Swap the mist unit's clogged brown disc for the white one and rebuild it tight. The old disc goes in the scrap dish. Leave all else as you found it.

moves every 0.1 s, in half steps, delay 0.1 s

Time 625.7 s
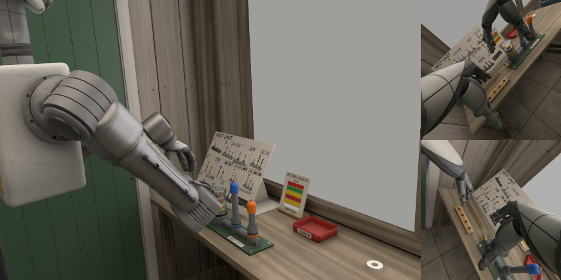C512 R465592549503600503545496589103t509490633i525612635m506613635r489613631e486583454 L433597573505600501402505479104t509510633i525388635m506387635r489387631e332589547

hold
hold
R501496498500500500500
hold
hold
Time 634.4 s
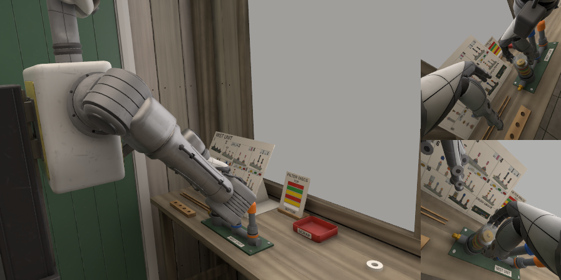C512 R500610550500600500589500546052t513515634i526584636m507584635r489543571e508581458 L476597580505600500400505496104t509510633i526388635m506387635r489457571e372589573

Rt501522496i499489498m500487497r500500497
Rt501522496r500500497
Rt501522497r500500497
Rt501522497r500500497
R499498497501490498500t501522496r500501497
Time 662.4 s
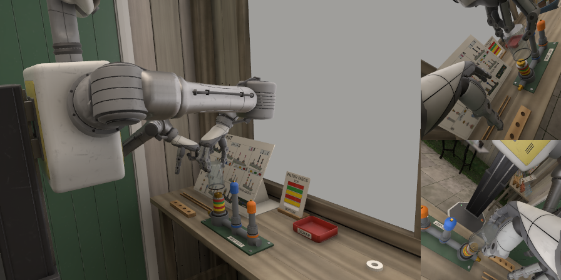C512 R499584546500600500416501445051t513517634i526584635m507584636r489547560e530521480 L476597581505600500400505496104t509510633i526388635m506387635r489457571e372589572

R487498393499554502500t498522495
R496510384500560504500t498522496
R511522386500562504500t498522496
R527532390499562502500t498522496e542512346
R542542397499560502500t498522496e528510347
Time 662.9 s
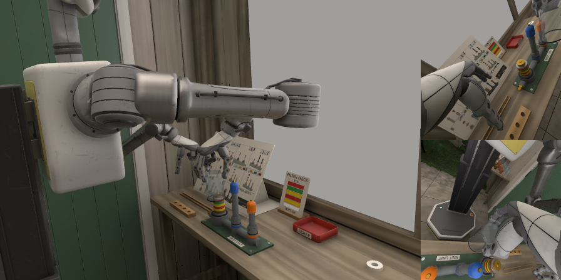C512 R499587518501600500400501494051t513517634i526583635m508584635r489547560e548522446 L476597580505600500400505496104t509510633i526388635m506387635r489457571e372589572

R551548405501558503500t498522496e514514348
R560552414501556503500t498522496e501516360
R566554420499556502500t498522496e491510373
R569556426500554500500t498522496
R573554432500554500500t498522496
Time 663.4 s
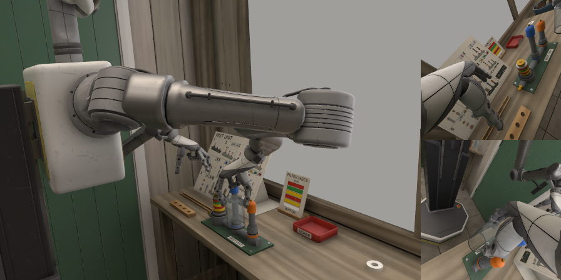C512 R515600495500600500411500546051t513517634i526583635m508584635r489547560e551524407 L476597580505600500400505496104t509510633i526388635m506387635r489457571e372589572

R578554435500554500500t498522496
R581554439501554498500t498522496
R569550448501546498500t498522496
R550546461501536498500t498522496
R529542479501522498500t498522496
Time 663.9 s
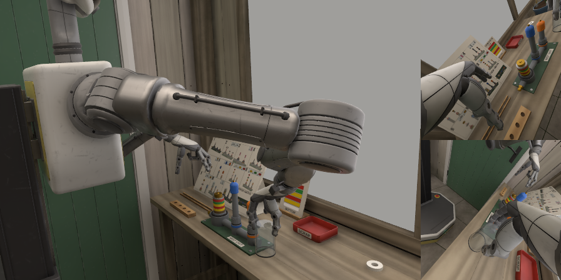C512 R534615480499600500441499581051t513517634i526583635m508584635r489547560e544527383 L476597580505600500400505496104t509510633i526388635m506387635r489457571e372589572

R511538492t498522496e498516504
R502530501t498522496
R499518502t498522496
R497508501t498522496
Rt498522496
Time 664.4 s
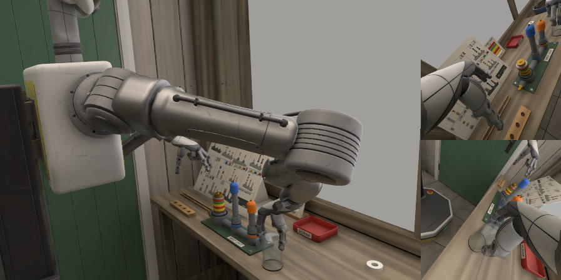C512 R537623478500600500447500585051t513517634i526583635m508584635r489547560e543531382 L476597580505600500400505496104t509510633i526388635m506387635r489457571e372589572

Rt498522496m499490498
Rt498522496
Rt498522496
Rt498522496
Rt498522496
R497500501t498522496
Rt498522496
Rt498522496
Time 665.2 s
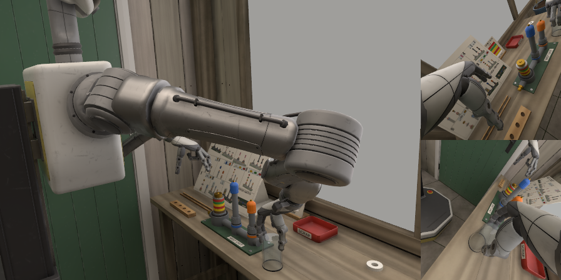C512 R537623478500600500446500584051t513517634i526583635m507584635r489547560e543531382 L476597580505600500400505496104t509510633i526388635m506387635r489457571e372589572

Rt498522496
Rt498522496
Rt498515498i499493499m500493499
Rt500503500i500498500m500498500
Rt500499500i500501500m500501500
hold
Ri500501500m500501500
Rt500499500i500501500m500501500
Rt500497500i500504500m500504500
Rt499493500i500507500m500507500r500498504
R497498501t499495500i499507500r500499506
Rr500499506
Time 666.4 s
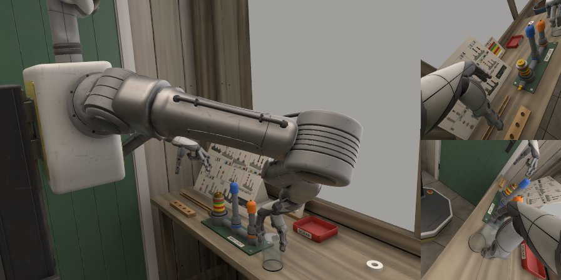C512 R537623478500600500446500584064t512510634i526590635m507591636r489545562e543531382 L476597580505600500400505496104t509510633i526388635m506387635r489457571e372589572

Rr500499506
Rr500499505
R498492499r500499504
R498474499
R498456499i500501500m500501500
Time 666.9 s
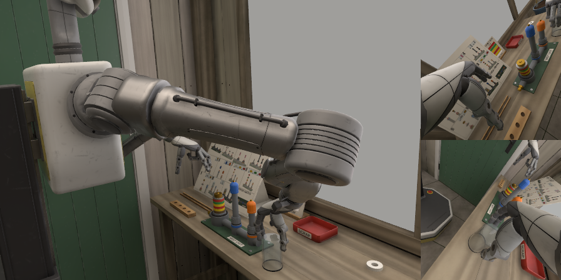C512 R537622478500600500446500584068t512508634i525593635m507593636r489544571e543531382 L476597580505600500400505496104t509510633i526388635m506387635r489457571e372589573

R497440501500502500500
R493430508500510500500t500501500i500499500m500499500
R487424525500526500500
R477422542500540500500t500503500i500497500m500498500
R468422555500548500500t500504500i500498500
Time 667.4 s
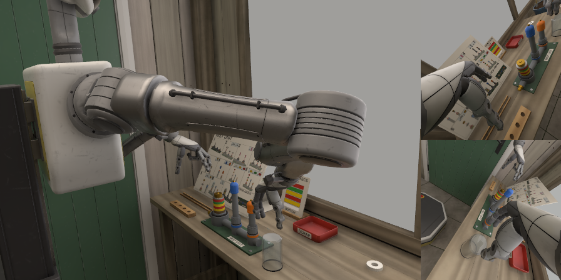C512 R535605482500600500458500591067t512509634i525592635m507592636r489544571e543523379 L476597580505600500400505496104t509510633i526388635m506387635r489457571e372589572

R464424567500552500500t500501500i500499500
R459432576502552501500t500503500i500497500m500497500
R458442582502552501500t500505500
R455452587500552500500t500500501i500499500m500499500
R451462592501552498500t500502500i500498500m500497500
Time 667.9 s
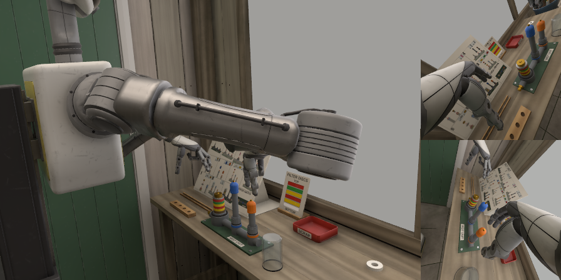C512 R526587501499600500504500600058t513514634i525588635m507589636r489544571e545531387 L476597580505600500400505496104t509510633i526388635m506387635r489457571e372589573

R449474595501550498500t500501500i500499500m500499500
R448486597501550498500t500508499i500496500m500496499r500500499
R446502596501552498500t500501500i500498500m500498500r500499500e481554658
R447516594499552497500t500502500i500495500m500495500
R449532591499552497500t500503500i500495500m500495500r500500501
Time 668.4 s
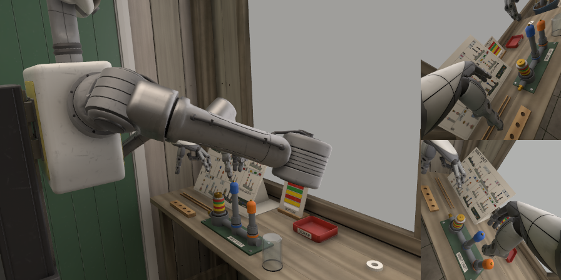C512 R513583527499600500550500587052t513517634i525586635m507586635r489543571e545548424 L476597580505600500400505496104t509510633i526388635m506387635r489457571e372589573

R453546584501552498500i500495500m500495500
R457564572501552498500t501504500i500496500m500496500
R463572560498548499500t501504500i500496500m500496500e426548592
R471568546498540499500t500502500i500499500m500499500e439536567
R479556530501528498500t500499500e461516547
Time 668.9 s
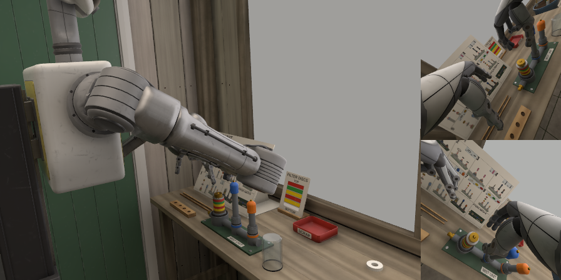C512 R502598547499600500583501555040t514522634i525578635m507579635r489544572e528562456 L476597580505600500400505496104t509510633i526388635m506387635r489457571e372589572

R488542514501516498500t500501500i500499500m500499500e486500526
R494528503t500507499i500496499m499496499r500500499e498492512
R499512497t500500501i500499500m500499500
Rt500500501
R499500497500500500500t500498500
